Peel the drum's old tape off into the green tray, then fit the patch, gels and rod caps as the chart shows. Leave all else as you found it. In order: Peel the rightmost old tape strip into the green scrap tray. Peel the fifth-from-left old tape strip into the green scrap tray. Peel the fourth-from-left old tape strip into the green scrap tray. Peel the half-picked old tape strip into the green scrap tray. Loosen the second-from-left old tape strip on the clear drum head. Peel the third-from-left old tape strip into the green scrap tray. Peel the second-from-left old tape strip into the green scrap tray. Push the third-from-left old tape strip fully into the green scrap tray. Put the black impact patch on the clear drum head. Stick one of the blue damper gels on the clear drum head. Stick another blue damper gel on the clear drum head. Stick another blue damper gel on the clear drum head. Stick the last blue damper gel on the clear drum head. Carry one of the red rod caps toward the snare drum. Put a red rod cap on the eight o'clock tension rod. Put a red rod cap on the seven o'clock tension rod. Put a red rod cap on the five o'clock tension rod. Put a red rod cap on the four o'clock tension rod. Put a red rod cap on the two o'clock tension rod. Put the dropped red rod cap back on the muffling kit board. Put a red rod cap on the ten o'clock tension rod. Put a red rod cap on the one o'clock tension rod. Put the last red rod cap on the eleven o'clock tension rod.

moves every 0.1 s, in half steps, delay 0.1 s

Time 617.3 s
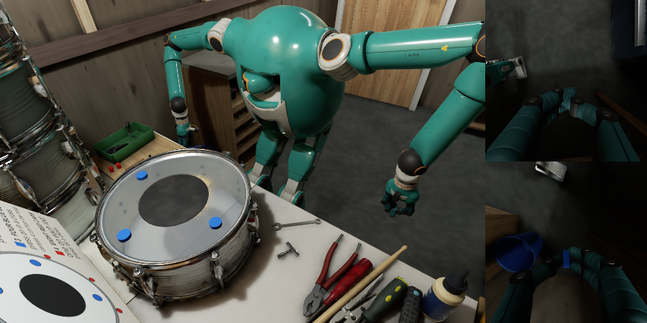C540 R420701522500600500468500405005t500489645i512511646m488511646e416591577 L612684397510599512566503425000t500499639i512507641m488500645e622554390

hold
hold
R496482499500498500500 L493482496499502502500
R490464501500494500500 L485462492499504502500
R487440504500488500500 L477440485497506503500
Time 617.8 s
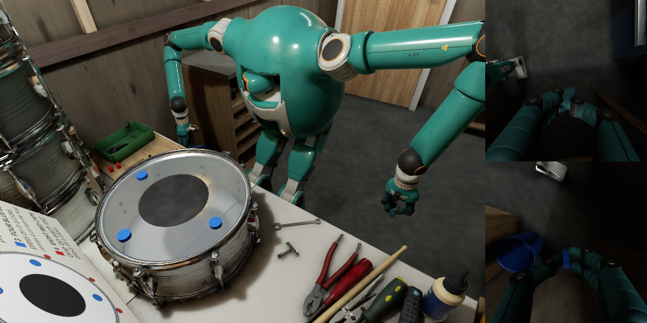C540 R420699522500600500470500405005t500489645i512511646m488511646e415587577 L610682396509599511565503424000t500499639i512507641m488500645e623551393

R483422505499484498500 L468422482497508503500
R478410504499482498500 L463410479497510503500
R478404504502480499500 L461406478495512505500
R478402504502480499500 L460404476495512505500
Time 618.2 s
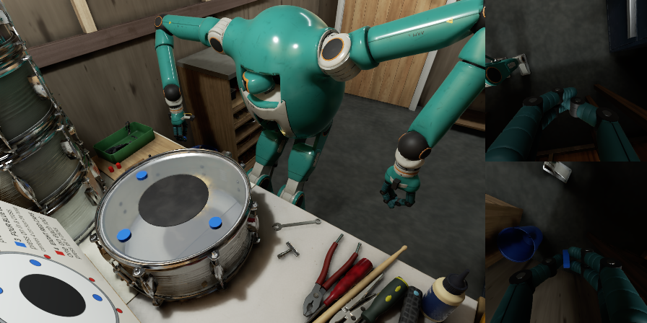C540 R416682524500600500481500402005t500489645i512511646m488511646e411560569 L603665392507599508560502420000t500499639i512507641m488500645e627538406

R477404506499480498500 L460406476495510505500
R477406506499480498500 L463408477497510505500
R479408506500482500500e549378420 L463410477497510505500e510478559
R476408503500482500500e560408471 L457412479495510505500e510488553
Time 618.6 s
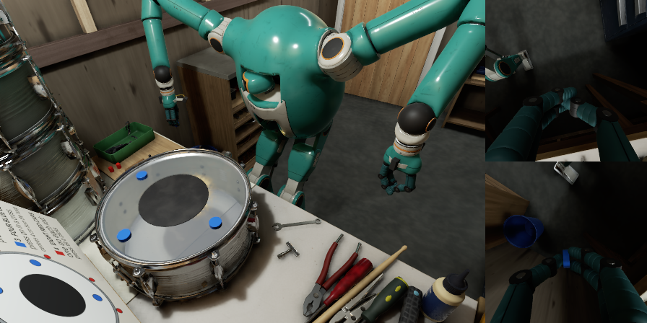C540 R411663525501600500494500400005t500489645i512511646m488511646e414535553 L596647387505600504554501416000t500499639i512507641m488500645e628531417

R475408499500480500500e567432519 L453414480495510505500e509494539
R479412485499478498500e562462551 L446416477497512505500e507502519
R481418468501474498500e546492568 L435418476497512505500e506508498
R481428447501470498500e519520567 L426424479499512504500
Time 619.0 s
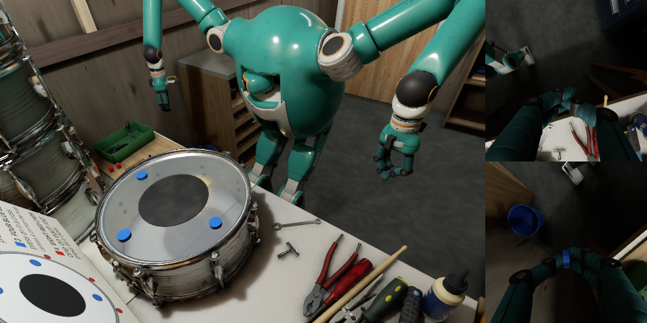C540 R406643524500600500509500400005t500489645i512511646m488511646e428519554 L585628382501600500546500411000t500499639i512507641m488500645e630529425

R481440431501468498500e491534544 L419430479501514502500
R481450422500470500500e471536516 L414436480501514502500
R485456421500472500500 L411442479501514502500
R489466437500476500500 L410444481501514502500
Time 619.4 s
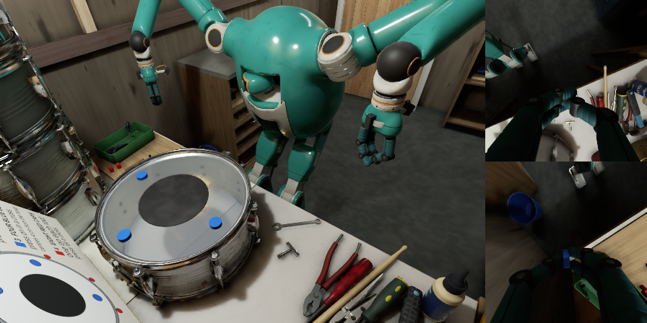C540 R402629511500600500532500405005t500489645i512511646m488511646e428524563 L569612378500600500536500407000t500499639i512507641m488500645e629533416

R492478457499484498500 L410446483501512502500
R493486475500492500500 L412446483501512502500
L417450484500512500500
L432460488500510500500
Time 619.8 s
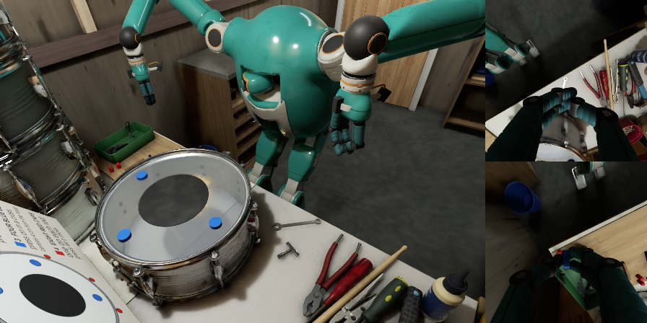C540 R399623500500600501544500410005t500489645i512511646m488511646e421531563 L547599374500600500525500403000t500499639i512507641m488500645e618545390

L452472490501506502500
L473484493
L491494498500502500500
hold
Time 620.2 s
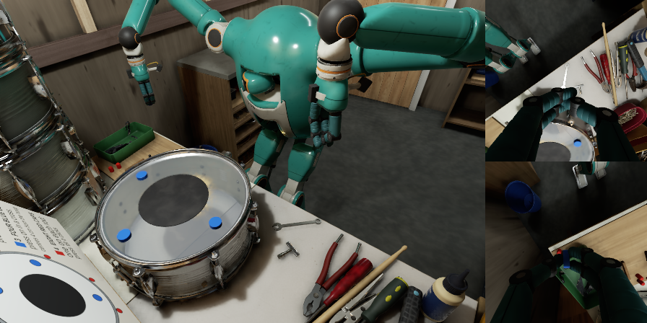C540 R399624500500600501544500410005t500489645i512511646m488511646e421531563 L539593372499600500521500402000t500499639i512507641m488500645e611550382

hold
hold
B501502500
B504507500
B509513500
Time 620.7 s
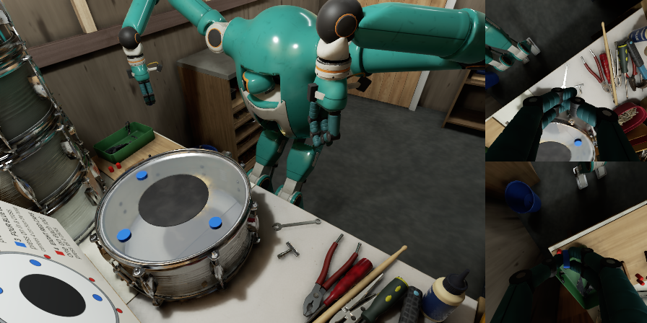C540 R399624500500600500544500410005t500489645i512511646m488511646e422531563 L538593372500600500520500402000t500499639i512507641m488500645e611550382

B513519500
B516524500
B518528500
B520532500
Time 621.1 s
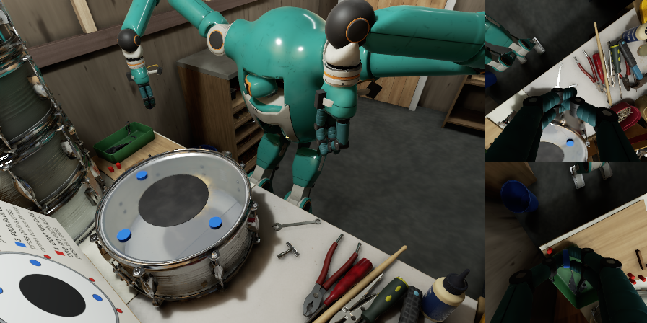C540 R402624489500600500544500410005t500489645i512511646m488511646e425531550 L541593361500600500520500402000t500499639i512507641m488500645e614550369

B522534500
B523535500
B523534500
B522533500
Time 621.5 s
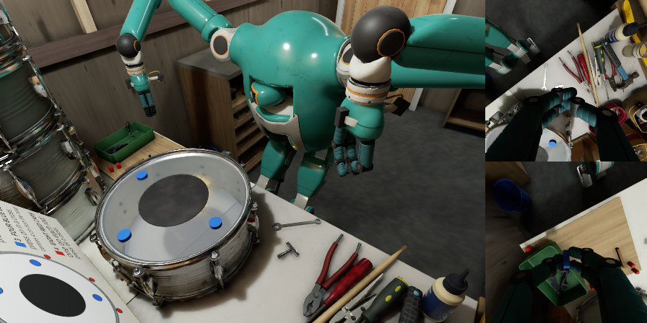C540 R407624472500600500544500410005t500489645i512511646m488511646e430531533 L546593344500600500520500402000t500499639i512507641m488500645e619550352

B520530500
B517527500
R501500502 B514523500
B511518500
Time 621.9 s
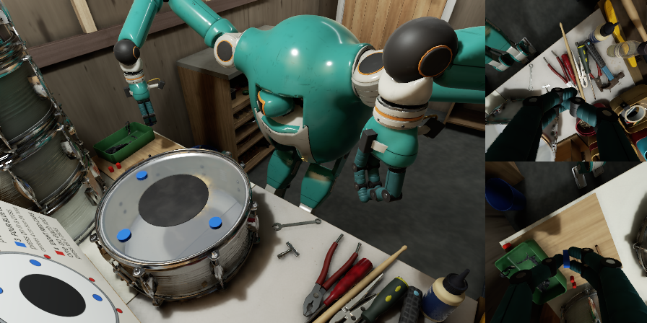C540 R411623458500600501544500410005t500489645i512511646m488511646e433531521 L550593330500600500520500402000t500499639i512507641m488500645e623550340

B508512500
hold
hold
hold
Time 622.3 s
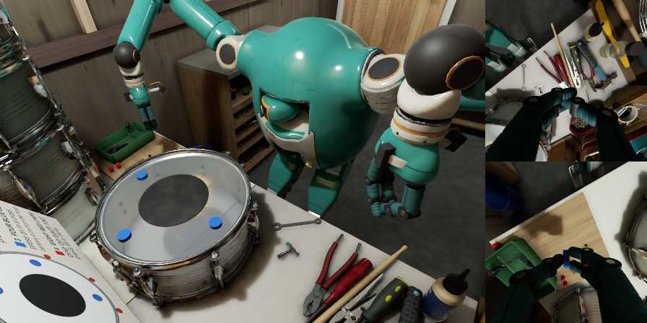C540 R413623452500600501544501410005t500489645i512511646m488511646e435531515 L552593324500600500520500402000t500499639i512507641m488500645e624550334

hold
hold
hold
hold
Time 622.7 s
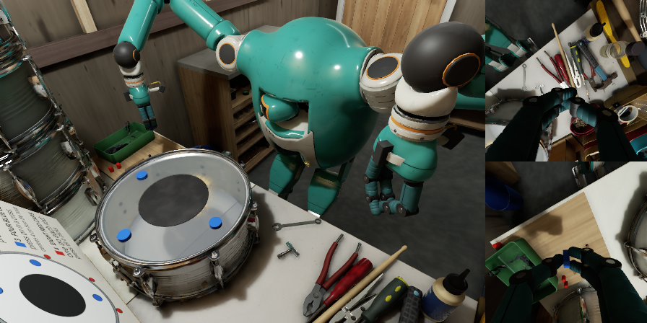C540 R413623452500600500544500410005t500489645i512511646m488511646e435531515 L552593324500600500520500402000t500499639i512507641m488500645e624550334

hold
R502512499495498497500
R505524496488498495500
R509538495481496491500
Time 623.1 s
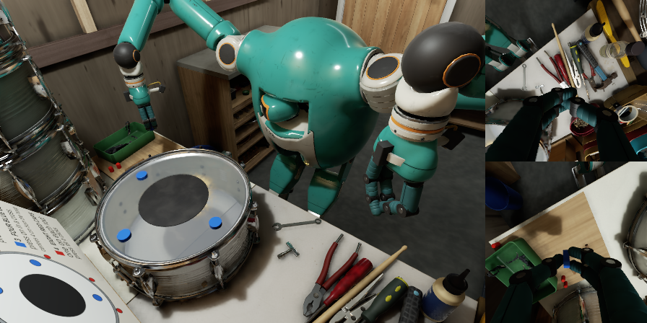C540 R413624452501600499545499410005t500489645i512511646m488511646e435531515 L552593324500600500520500402000t500499639i512507641m488500645e624550334

R512552497473494487500
R512560497470494483500
R511562495469494484500
R511560495471494485500
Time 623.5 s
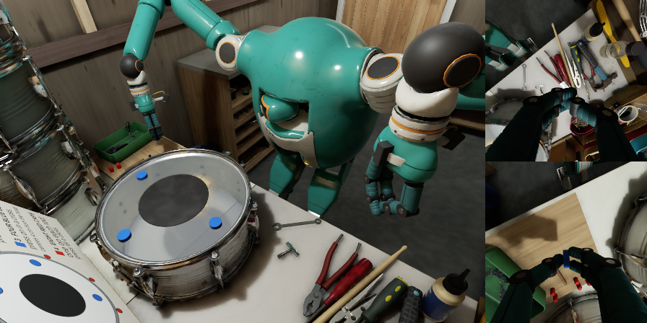C540 R416635451511598481547478414005t500489645i512511646m488511646e434534518 L552593324500600500520500402000t500499639i512507641m488500645e624550334

R511556495473494487500
R509544495480496489500
R505530496488498493500
R502520499493498498500
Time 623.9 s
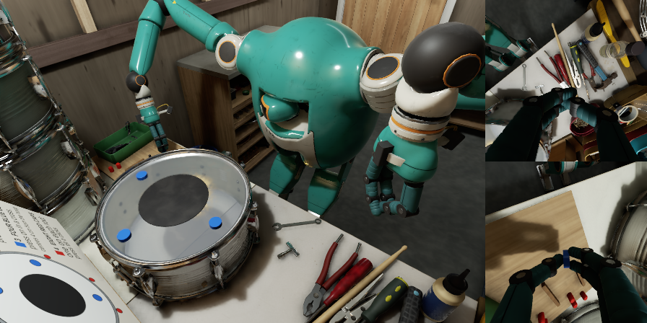C540 R419647449523590463546456423005t500489645i512511646m488511646e430543519 L552593324500600500520500402000t500499639i512507641m488500645e624550334

R502518501498498499500
R502518499
R500518500
R500518500
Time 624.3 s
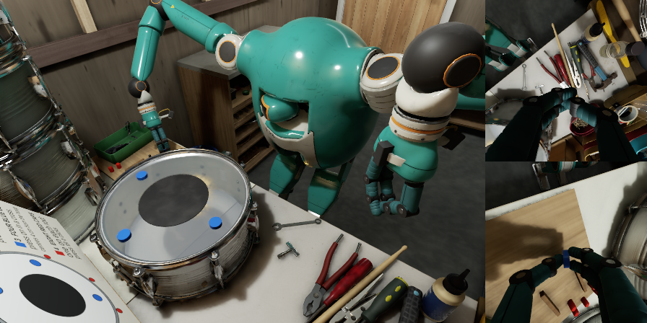C540 R419651449524589461547454424005t500489645i512511646m488511646e429545519 L552593324500600500520500402000t500499639i512507641m488500645e624550334

R500516500
R500510500
hold
hold
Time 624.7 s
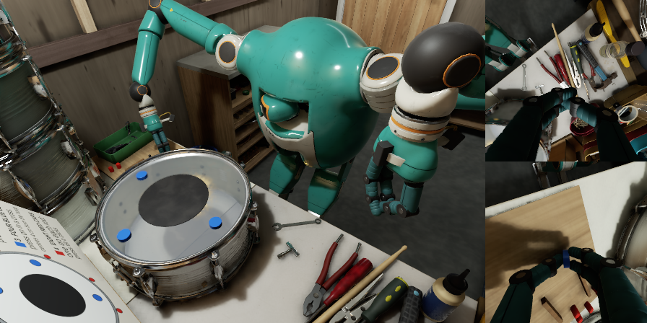C540 R419654449524589461547454424005t500489645i512511646m488511646e427548519 L552593324500600500520500402000t500499639i512507641m488500645e624550334

R501498502t500506498i500496499m500494498
R499498502t500502499i500499499m500498499
R499498502t500499500i500501500m500501500
R499498502
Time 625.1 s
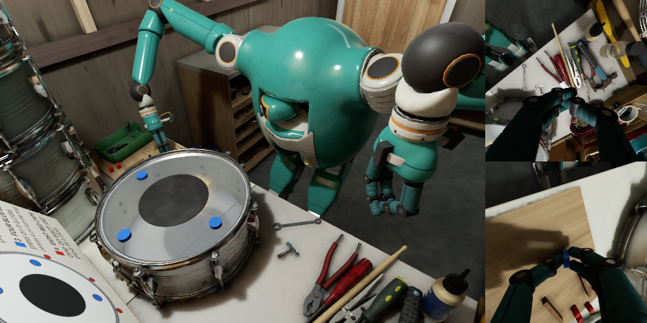C540 R419654449524589461547454424006t500489645i512512646m488511646e427547519 L552593324500600500520500402000t500499639i512507641m488500645e624550334

R497498503t500499500i500501500m500502500
R497498503m500501500
R497496505t500494500i500505500m500505500
R497496505i500504500m500504500
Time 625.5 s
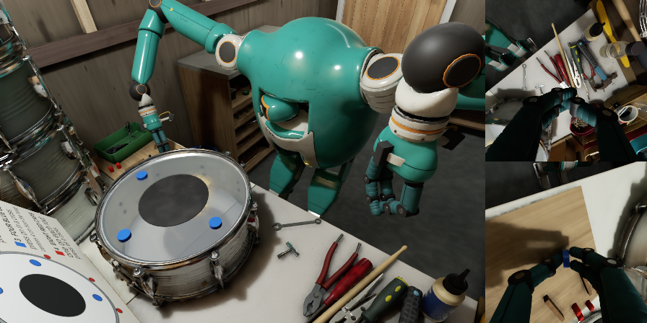C540 R419654450524589461547454424009t500487645i512513646m488513647e428547519 L552593324500600500520500402000t500499639i512507641m488500645e624550334

R497498505t500486500i500510500m500510500
R495498505t500492500i500504500m500504500
R496498507t500487499i500509500m500509500
R496498507t500490499
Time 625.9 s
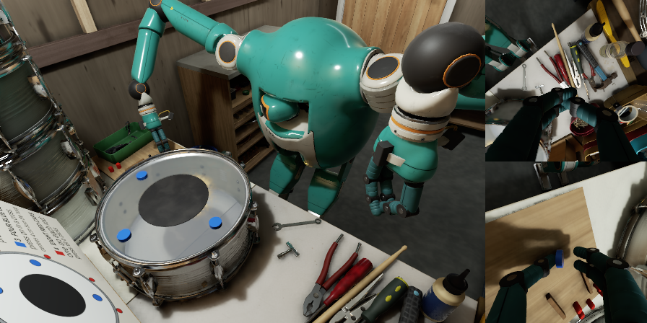C540 R418653451524589461547454424027t500476645i512520646m488520647e428546519 L552593324500600500520500402000t500499639i512507641m488500645e624550334

hold
R498498501
R499488502t500499500
R499476502t500501501
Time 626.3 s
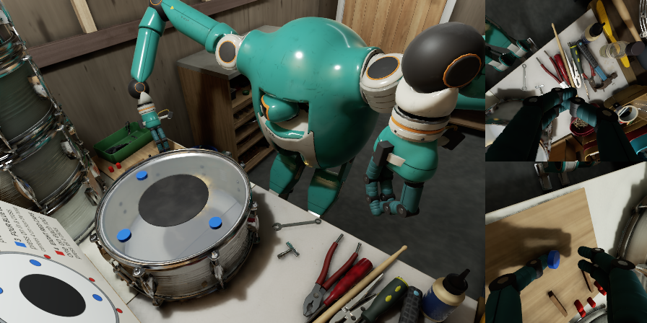C540 R417653452524589461547454424042t500467644i512526646m488526647e429545519 L552593324500600500520500402000t500499639i512507641m488500645e624550334

R502476499505500503500t500503501
R503482497510500506500t500504501
R505490496517500510500t500504500
R503494495525500514500t500503500
